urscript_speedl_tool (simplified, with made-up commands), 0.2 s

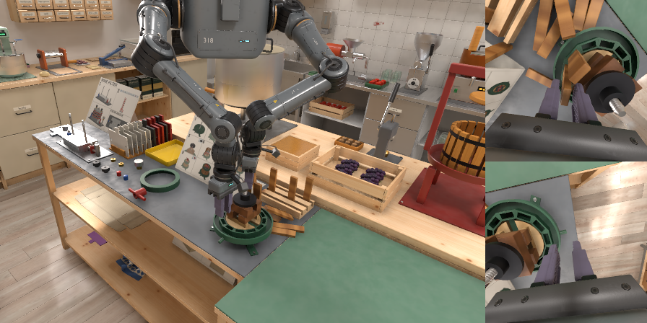R -28 636 876, -1 100 0, -63 0 -77, 24. L 58 643 1060, -1 100 1, -16 1 -99, 24. Base. Camera 817, 3 46 89, 100 -5 0

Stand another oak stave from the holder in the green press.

right: speedl(in_tool([0.000, 0.000, 0.000, 0.00, 0.00, 0.00]), a=5)
right: rq_move(190)
left: speedl(in_tool([0.001, 0.000, -0.022, 0.00, 0.00, 0.00]), a=5)
left: rq_move(190)
set_base([0.000, 0.000, 0.00])
